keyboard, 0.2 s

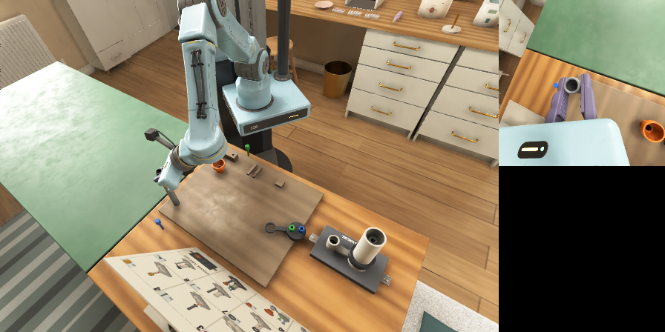R -283 541 439, -79 62 7, 10 1 100, 19. Camera 701, -6 77 63, 100 8 0

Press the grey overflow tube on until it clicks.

> d1 r10 x19
